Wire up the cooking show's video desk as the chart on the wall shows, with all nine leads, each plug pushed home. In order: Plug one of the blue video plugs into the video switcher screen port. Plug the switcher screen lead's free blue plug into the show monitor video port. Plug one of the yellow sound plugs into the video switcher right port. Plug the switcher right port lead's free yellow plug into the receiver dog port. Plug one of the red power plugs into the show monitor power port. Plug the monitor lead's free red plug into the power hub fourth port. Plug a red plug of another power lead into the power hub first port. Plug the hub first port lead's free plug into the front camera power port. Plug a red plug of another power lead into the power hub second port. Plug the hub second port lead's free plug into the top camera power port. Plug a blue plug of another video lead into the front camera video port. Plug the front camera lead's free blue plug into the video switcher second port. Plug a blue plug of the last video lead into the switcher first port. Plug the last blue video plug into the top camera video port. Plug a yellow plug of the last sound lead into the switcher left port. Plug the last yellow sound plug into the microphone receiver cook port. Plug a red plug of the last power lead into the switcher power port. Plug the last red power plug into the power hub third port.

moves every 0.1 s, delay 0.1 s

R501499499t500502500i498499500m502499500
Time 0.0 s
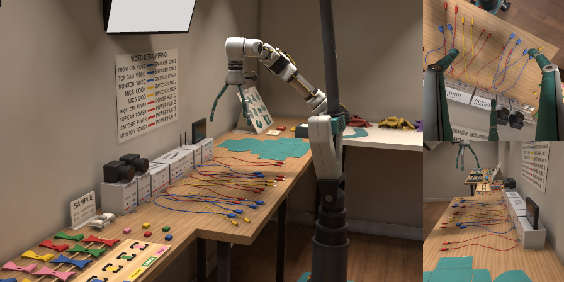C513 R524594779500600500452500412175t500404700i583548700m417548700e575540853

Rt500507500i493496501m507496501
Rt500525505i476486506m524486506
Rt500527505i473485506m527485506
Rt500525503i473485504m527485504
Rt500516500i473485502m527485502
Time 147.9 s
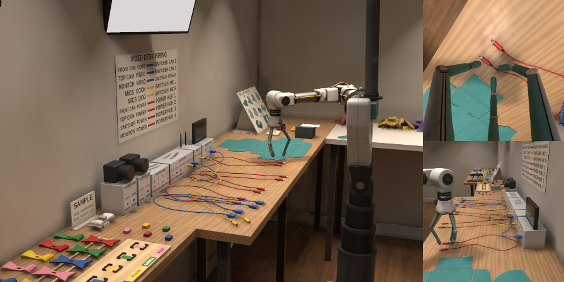C513 R584665908503600500401503515041t500459700i518510699m483510699e673586919

hold
hold
hold
R501504498500505500500
R502509497500509500500
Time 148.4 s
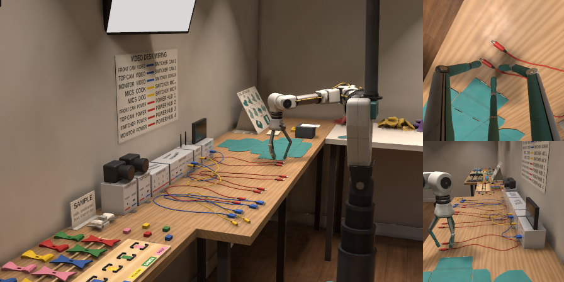C513 R585667908502600500402502520041t500459700i518510699m483510699e675587919

R502511496500509500500
R501510497
R501506498
R502505498
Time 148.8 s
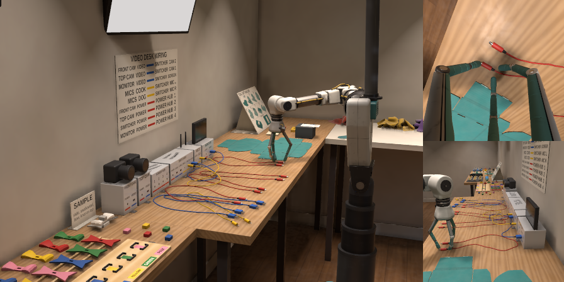C513 R585670907502600499404502528041t500459700i518510699m483510699e675587919

R502503498
R503502498t500501499
hold
Rt500502499
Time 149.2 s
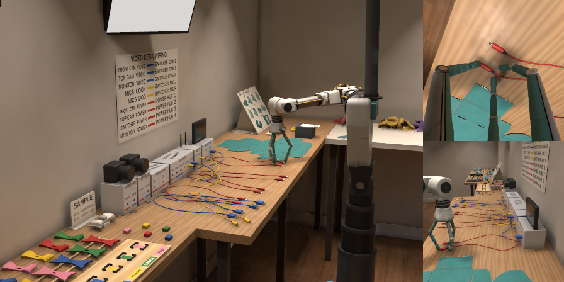C513 R586672907502600499404502528041t500459700i518510699m483510699e675588919

R501500499500500500500t500501500
Rt500501501
Rt500500502
hold
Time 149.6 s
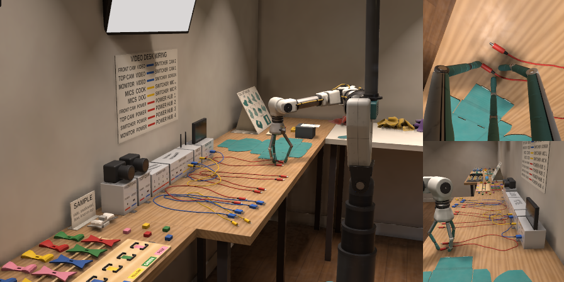C513 R586672907502600499404503528041t500460699i518510699m483510699e675588919

Rt500500501
Rt500501500
Rt500502498
Ri496498501m504498501
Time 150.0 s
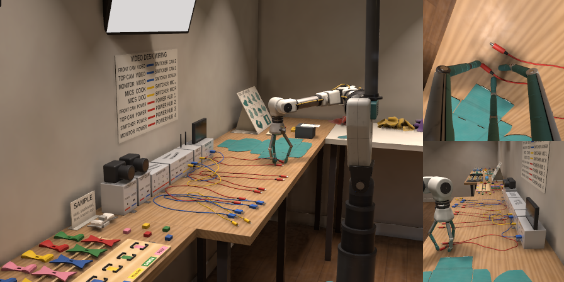C513 R586672907503600499404503528042t500459701i518510699m483510699e675588919

hold
Ri496498501m504497501
Ri495497500m505496500
Rt500501501i494496500m506496500
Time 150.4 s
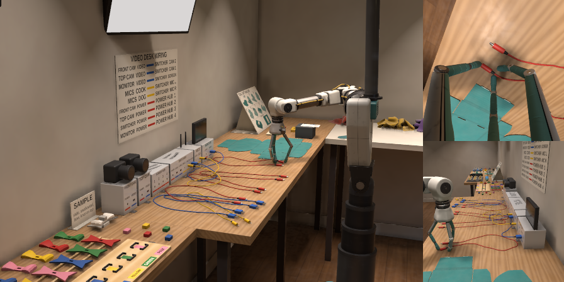C513 R586672907503600499404503528035t500460699i514508700m487508700e675588919

Ri494496499m507496499
Rt500501502i495497499
hold
hold
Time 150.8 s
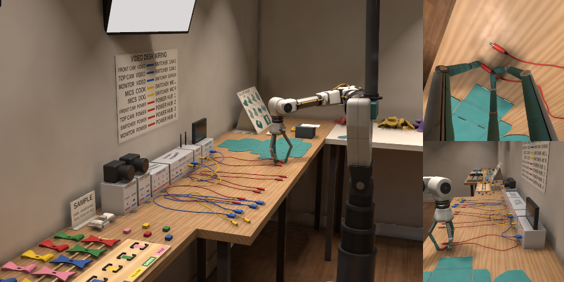C513 R586672907503600499404503528024t500459700i507504700m494503700e675588919

Rt500503499
Rt500502498
Rt500500498
Rt500498498
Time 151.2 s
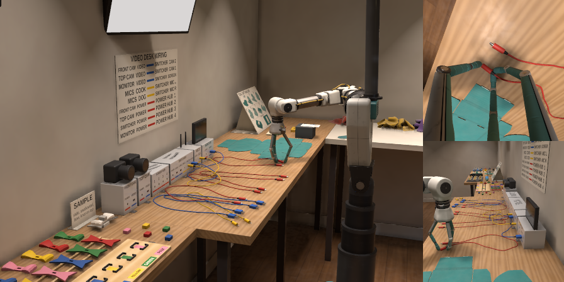C513 R586672907503600499404503528022t500461700i506503699m494503700e675588919

Rt500497499
Rt500499501
hold
Rt500501501
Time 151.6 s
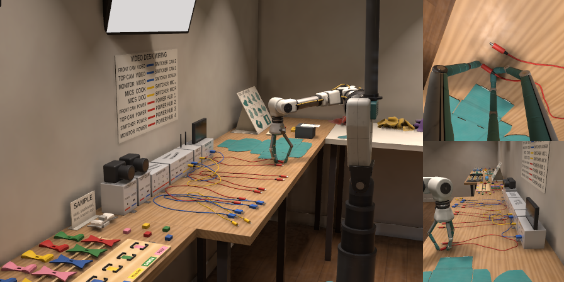C513 R586672907502600499404503528024t500458698i506503699m494503700e675588919

R500498499500500499500t500502501
R498499499497500490500t500502501
R496499500494499480500t500503500
R493499501491498469500t500502500
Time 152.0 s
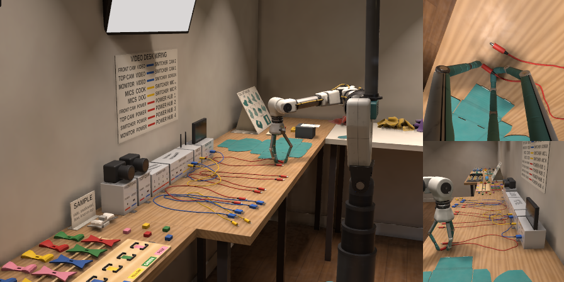C513 R586672907505600499404505528023t500460700i506503699m494503700e673588919

R493500500489498462500t500499500
R495500498489498460500e405505484
R497501497490499462500e408499478
R498499498493499473500
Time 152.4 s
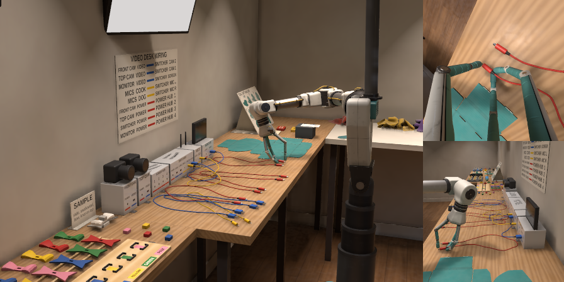C513 R587673907541590488413543524022t500460700i506503699m494503700e648590917

hold
hold
hold
hold
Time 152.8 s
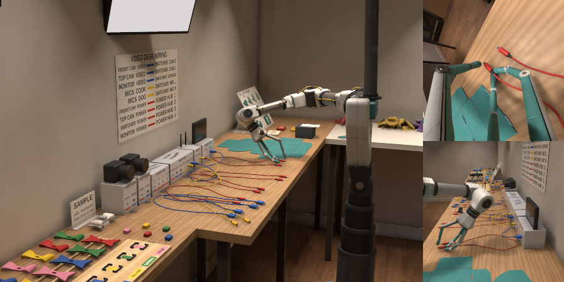C513 R588672907561577483426564520022t500460700i506503699m494503700e632589912

hold
hold
Rt500506501
hold
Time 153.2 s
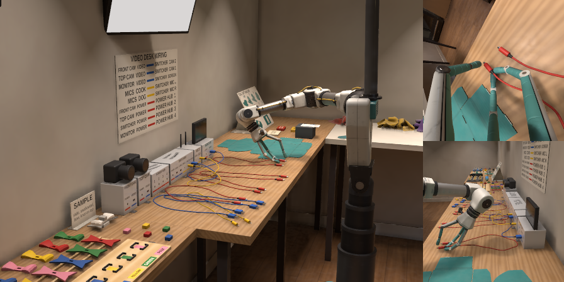C513 R588672907561577483425564520022t500460700i506503699m494503700e632589912

Rt500507500
Rt500508500
Rt500508500
Rt500507500
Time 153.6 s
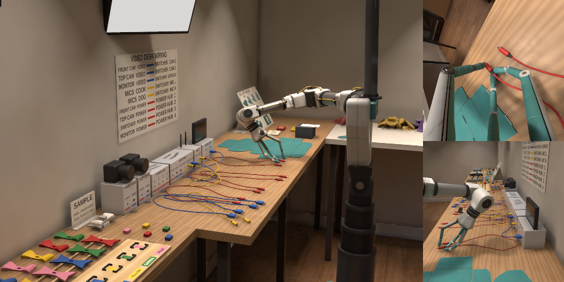C513 R588672907561577483425564520015t500471701i506503699m494503700e632589912

R500498499500500499500t500508499
Rt500508499
Rt500507499
Rt500507500
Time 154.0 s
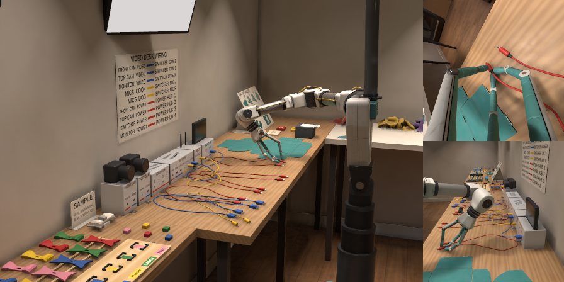C513 R587672907562577483426564520009t500481700i506503699m494503700e631589912

Rt500506500
Ri499498500
Ri499497500m501498499
Ri498495499m501497498
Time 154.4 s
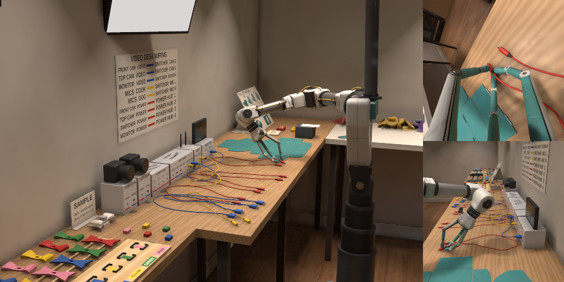C513 R587672907562577483426564520008t500484701i506505700m494504700e631589912

R501493498501499501500i498494498m501496498e498493500
R500483498501497502500e500484501
R494469497501486505500e498469500
R486456494501469509500e495452497
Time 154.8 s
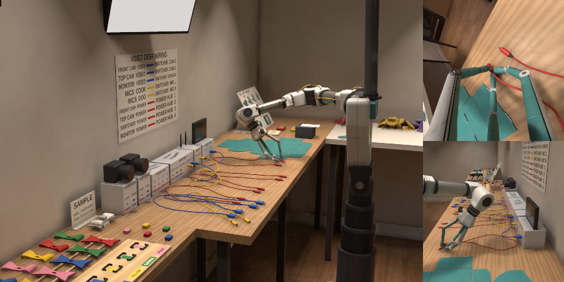C513 R587669907562577485425563519007t500483701i506503700m494503699e631587912

R477453493500454511500
R471459492499444511500
R466471493498440508500
R461480494498438505500e488473490
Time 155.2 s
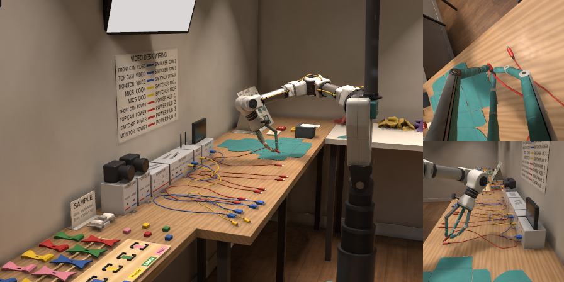C513 R579656907552584513418554479007t500483701i506503700m494503699e630574911

R457485494500437502500e486476490
R456489494501437500500e488480491
R455492495504437498500e493491495
R453496496506438497500e497500499
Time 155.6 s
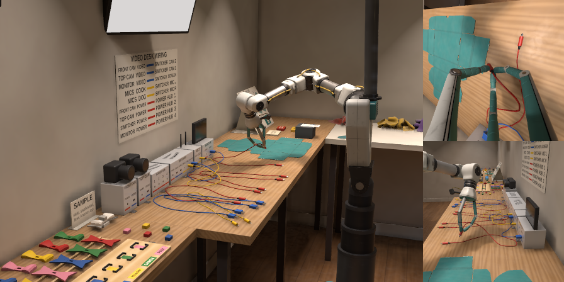C513 R564652908530586543451552430007t500483701i506503700m494503699e626567908

R452500497509438498500e503507503
R451502498511438499500
R452505500513438501500
R451506501516439504500
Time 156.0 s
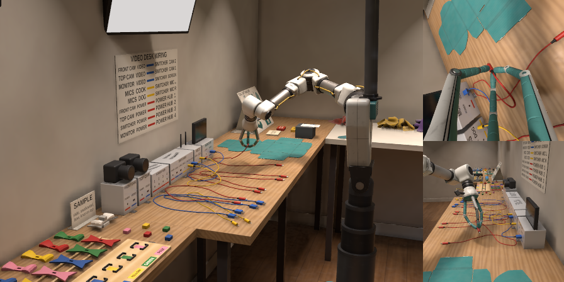C513 R546652909495580560506560420007t500483701i506503700m494502699e626567908

R451510503518440509500e543538521
R451514506519441514500e553550523
R453520510519445518500
R455525513518451521500
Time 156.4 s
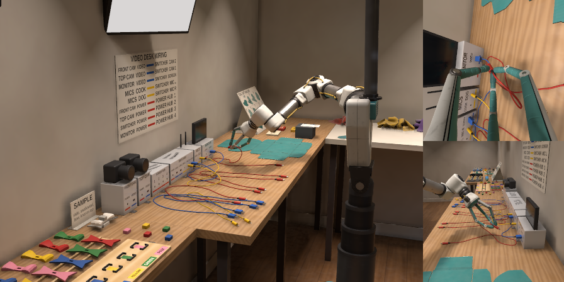C513 R525655910448566554544575451007t500483701i506503700m494502699e636576913

R463530511515461520500
R474532508510473515500
R485526505506484510500
R493516503
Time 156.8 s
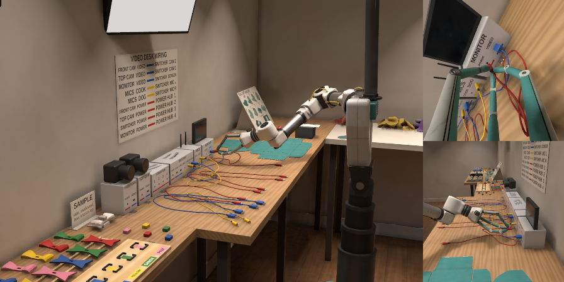C513 R511663912418545535542589482007t500483701i506502700m494502699e646590917

hold
hold
hold
hold
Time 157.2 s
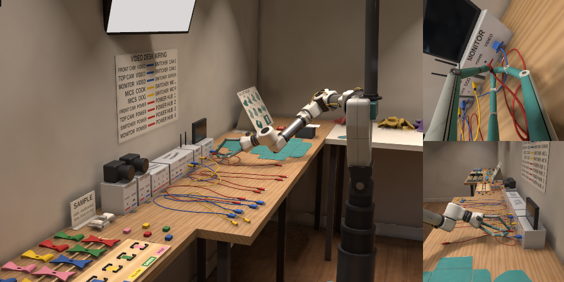C513 R510665913415542533539591485007t500483701i506502700m494502699e647594916

R496498500500500502500
R493499501501499503500
R490500501501499504500
R491500501502499504500
R493500500
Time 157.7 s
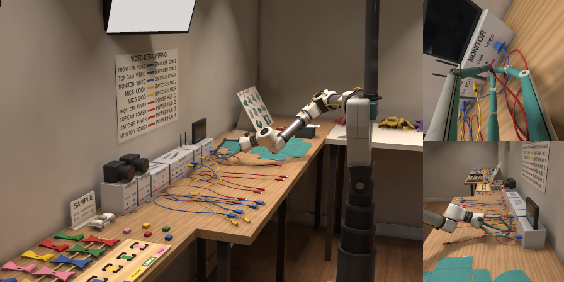C513 R508665913414540532537592486007t500483701i506502700m494502699e646596916

R496498500501500502500
R498498499
hold
hold
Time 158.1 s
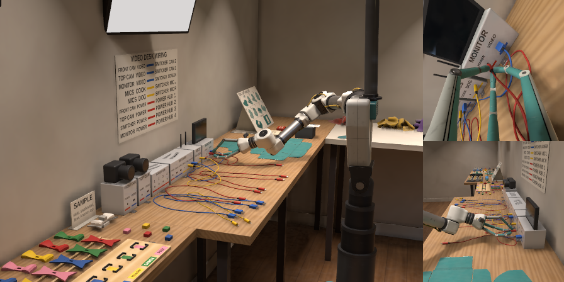C513 R506666914413537532535593487007t500483701i506502700m494502699e645597916

R498500499
R497501499
R495501498
R495501498
R496500498
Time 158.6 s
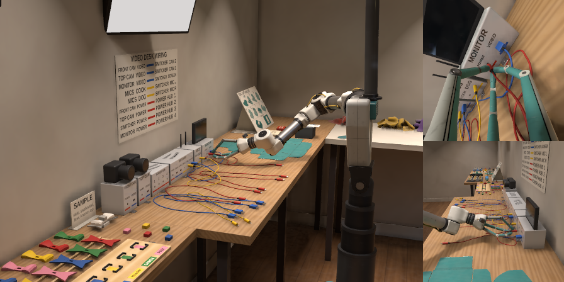C513 R505666914413537532535593487007t500483701i506502700m494502699e644598915

R497500499
R498499500
R498498500
R498497500
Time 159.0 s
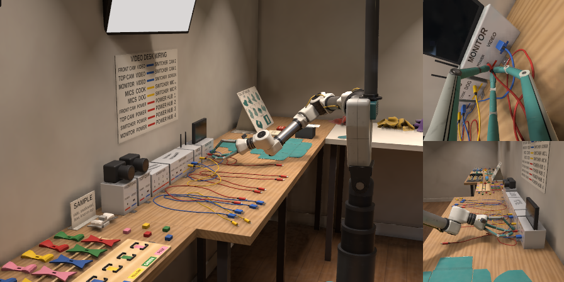C513 R504667914413537532535593487007t500483701i506503700m494502699e643598915

R498497500
R499497500
R499497500
hold
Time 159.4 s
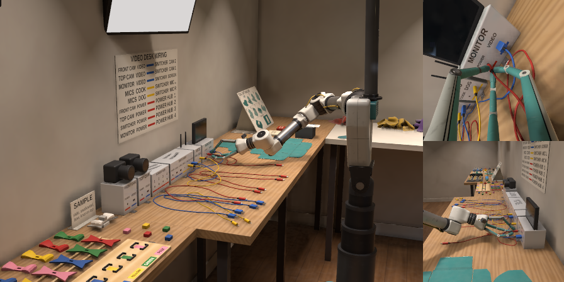C513 R503667914413537532535593487007t500483701i506503700m494502698e643598915

hold
Rt500506497i498501500m501502502
Rt500507497m503502501
Rt500508497i497500500m504501501
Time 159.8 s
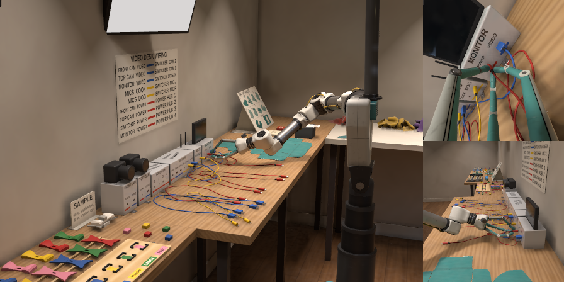C513 R503666914413537532535593487007t500485700i506504700m494503699e643598915

Rt500507498i496497498m504498500
Rt500505499i495493497m503494499
Rt500502500i494490496m502491497
hold
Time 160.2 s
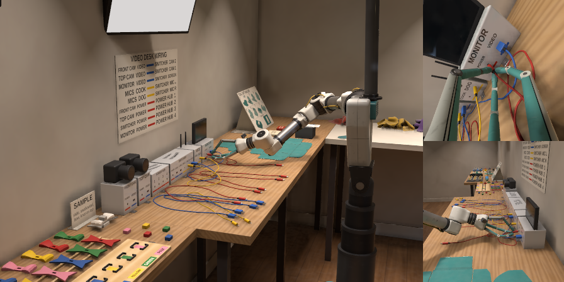C513 R503666914413537532535593487006t500489699i507507700m495506701e643598915

Rt500498501i498497499m499497499
Ri497497499m499498499
Ri496496499
Rt500502499i496495498m501497499
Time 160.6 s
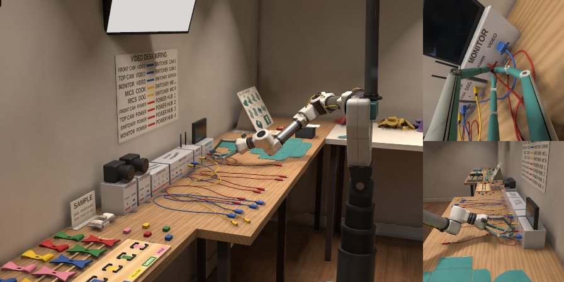C513 R503666914413537532535593487007t500485700i506504700m494504699e643598915

Rt500504499i495495498
Rt500506498i496494497m503497499
hold
Rt500503500i500499500m502500501
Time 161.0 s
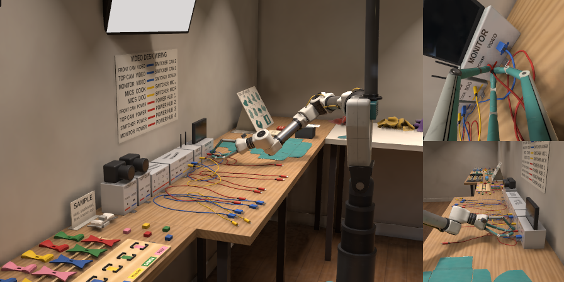C513 R503666914413537532535593487006t500485700i505504700m493503699e643598915

R500497500t500504499m503500501
R499497500i500498500m504499501
R498497501t500504499i498495499m504496500
R497497500t500504499i496493498m503494498
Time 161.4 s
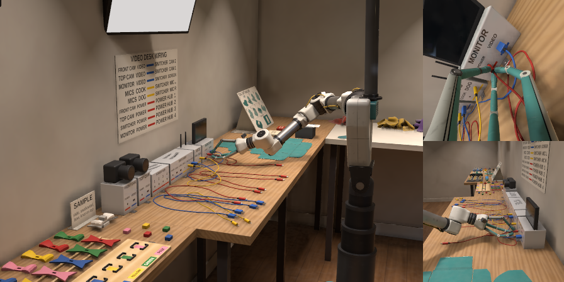C513 R503666914413537532535593487007t500487700i507505700m495506701e643598915

R496497501i494491497m502492496
hold
hold
Rt500501500i497499499m499498501
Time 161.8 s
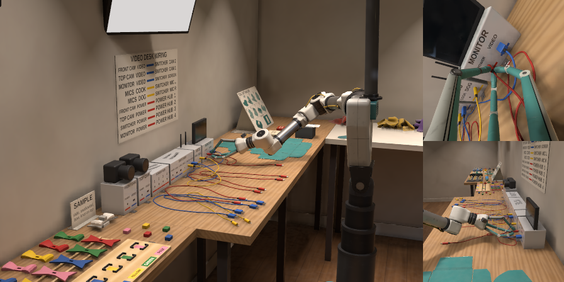C513 R503666915413537532535593487006t500486700i507504700m495504699e643598915

Ri496498498
Rt500502499i495497498m499497501
Ri495495498m500495500
Rt500493499i508503499m491502500
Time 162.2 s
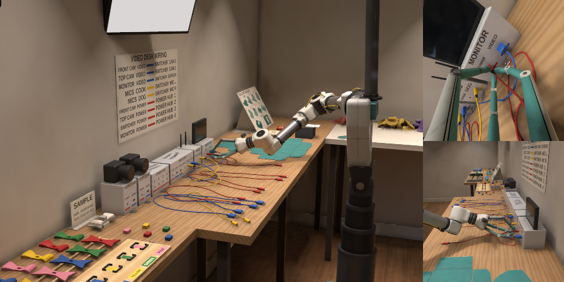C513 R503666915413537532535593487008t500486700i506505699m492505701e643598915

R498498499t500487499i512506498m486507499
R498498499t500484500i512506498m488509498
Rt500497501i509505501m496505500
Rt500505501i503501502m502500500
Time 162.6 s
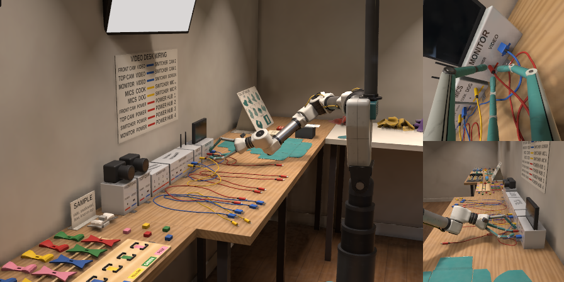C513 R502666915413537532535593487033t500473699i516510697m480510700e642598915

Rt500508500i500499502m504498500
hold
Rt500502500i499499500
hold
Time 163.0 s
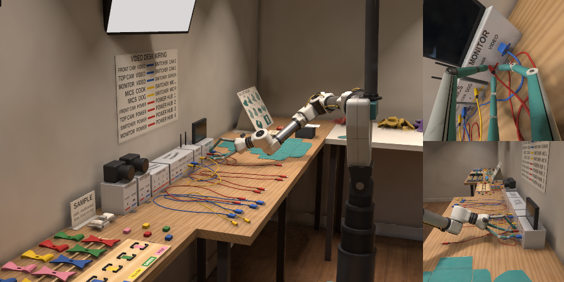C513 R502666915413537532535593487028t500480699i518510699m483510700e642598915

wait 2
R506500497503501507500
R511501496505501513500
R512502495505501513500
hold
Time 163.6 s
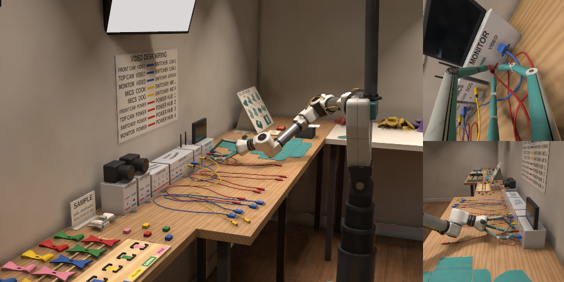C513 R504666915411529534527596490027t500480700i518510699m483510700e643601914

hold
hold
hold
hold
Rt500517498i476487490m523487491
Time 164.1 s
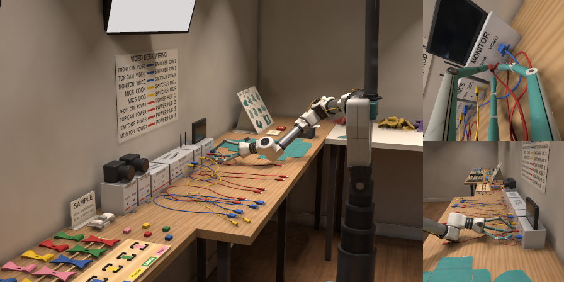C513 R505666914409524535522597491027t500480700i518509699m483510700e644604914

Rm524486490
Rt500514499i477487489m523487489
Rt500513498i477488488m523488488
Rt500520495i477489488
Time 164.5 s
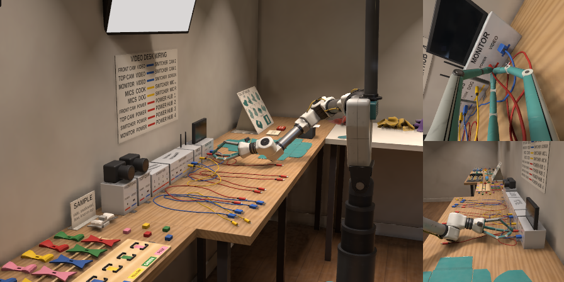C513 R505666914409524535522597491002t500491700i505502695m494502695e644604914

Rt500523492
Rt500527489
Rt500527488i479488488m520488489
Rm519487489
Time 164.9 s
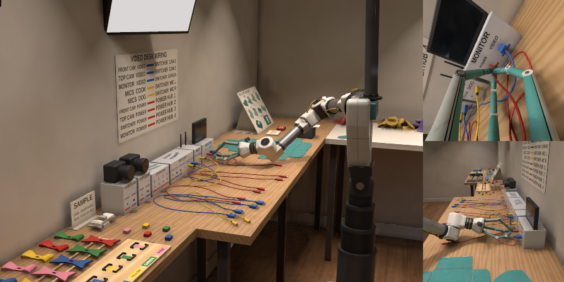C513 R505666914409524535522597492000t500494700i505503695m496504695e645604914

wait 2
R498498500
R497498500
R495498500
R494498501
R493498502
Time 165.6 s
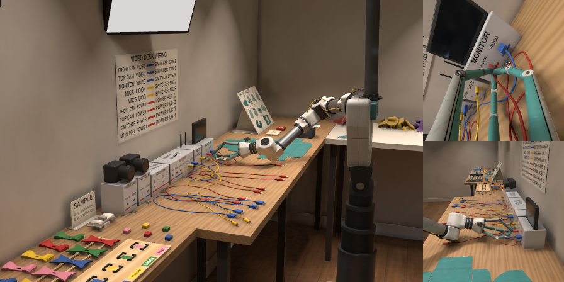C513 R505666914409524535522597492000t500495700i504504694m495504694e644604914

R492497503
Rt500505498
Rt500508496
Rt500512493
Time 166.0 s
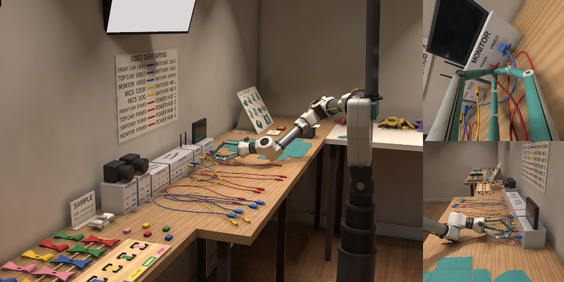C513 R504665914409524535523597492000t500494700i504504694m495504694e644604914

Rt500518491i480490490m520490491
Rt500524489
Rt500526488
R497498501
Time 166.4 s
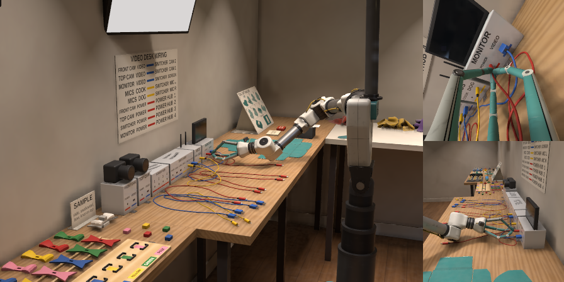C513 R503665914409524535523597492000t500493699i504502693m495502693e643604914

R497499502e496499499
R496499502e496498499
R494499503
R492498503
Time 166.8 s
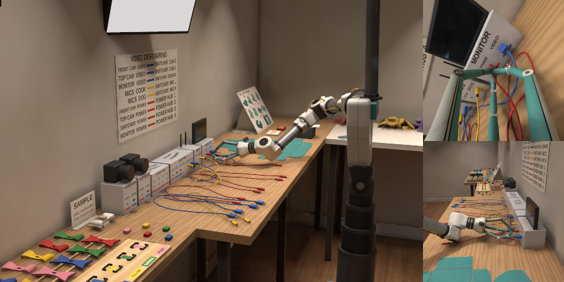C513 R503666914409524535523597492000t500493698i504503693m495503693e643604914

R490498504
R488498505
R487497506t500506500
R486497506t500510499
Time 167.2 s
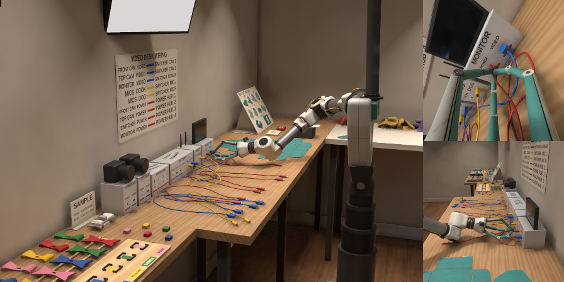C513 R503666914409524534523597492000t500494698i504504692m495504692e642603914

Rt500515498
R487497505t500518496
R489499505t500521494
R491500504t500523490
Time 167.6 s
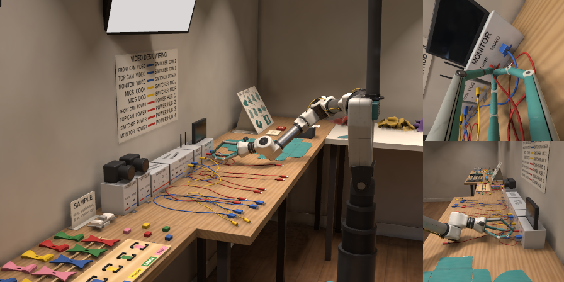C513 R503665914409524534523597492000t500495700i504505693m495505693e642603914

R494501503
R495501502
hold
hold
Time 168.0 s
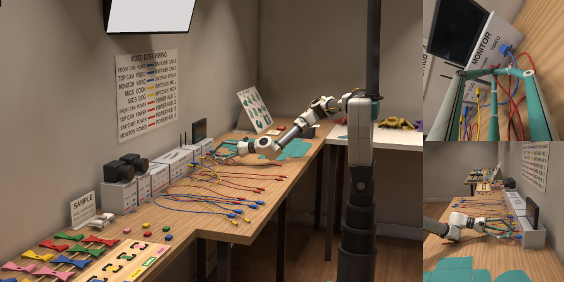C513 R503665914409524535522597492000t500495700i504505693m495505693e642604914

hold
Rt500486500i506504499m495503499
Rt500487499i511506498m489506498
Rt500488498i510506497m490506497
Rt500485500i511506502m486508500
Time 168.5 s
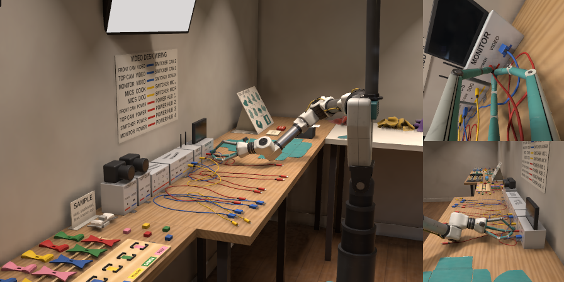C513 R502666915409524535522597491012t500486699i508507692m491508692e642604913

Rt500481501i505502506m494502505
Rt500480501i500498505m502498505
Rt500489500i500498504m505496504
Rt500496500i500498503m502498504
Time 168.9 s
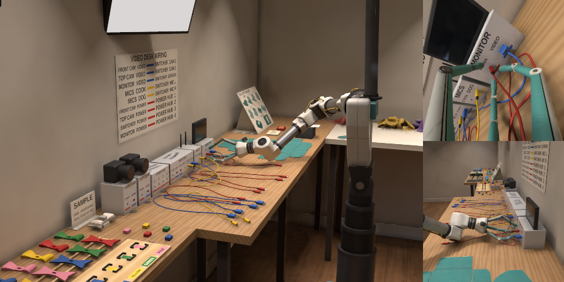C513 R501666915409524535523597491040t500464699i517512696m481512695e642604913

hold
hold
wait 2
R505489497499501497500
R511480494497504493500
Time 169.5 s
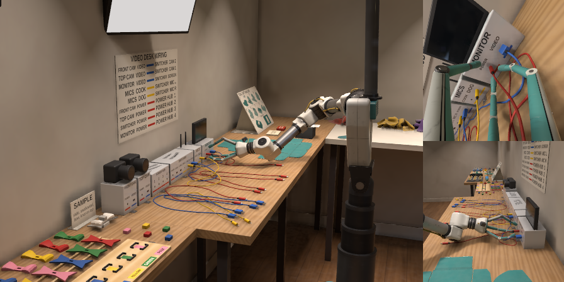C513 R502666915409524535522597491040t500460699i517510699m483510699e642604913

R517470491493510487500
R521468489490516481500e497460505
R522468486488520477500
R526472485484526474500
